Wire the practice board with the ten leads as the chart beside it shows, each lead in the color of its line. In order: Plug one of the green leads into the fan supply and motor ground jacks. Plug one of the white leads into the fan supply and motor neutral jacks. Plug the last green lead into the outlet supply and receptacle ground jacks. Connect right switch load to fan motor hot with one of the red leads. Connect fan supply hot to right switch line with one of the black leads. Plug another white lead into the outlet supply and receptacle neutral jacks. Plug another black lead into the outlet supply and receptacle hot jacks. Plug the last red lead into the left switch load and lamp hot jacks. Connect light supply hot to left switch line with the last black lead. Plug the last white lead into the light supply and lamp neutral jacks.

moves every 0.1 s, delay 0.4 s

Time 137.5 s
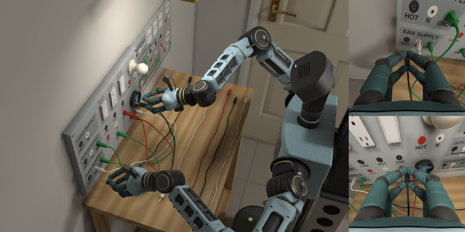C545 R475733498414543530536509593000t519495632i519507632m481510632r481492632e572700539 L450756430420547538534483593000t519505632i519494633m481494632r481511633e547735354

hold
hold
hold
hold
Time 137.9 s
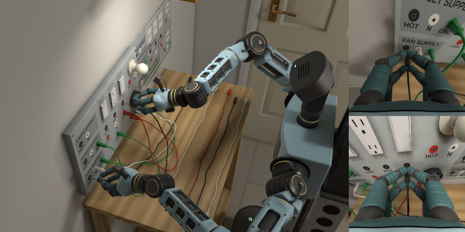C545 R469732498413541528535509593000t519495632i519507632m481510632r481492632e570702537 L445756431420545540537483591000t519505632i519494633m481494632r481511633e545734356

L501499501
hold
R501498502 L502498502
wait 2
L501499501
hold
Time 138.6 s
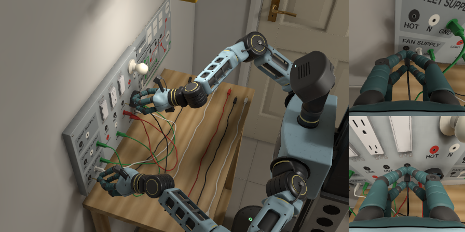C545 R469732498413541528534509593000t519495632i519507632m481510632r481492632e570702537 L445756431420545540537483591000t519505632i519494633m481494632r481511633e545734356

hold
hold
hold
hold
hold
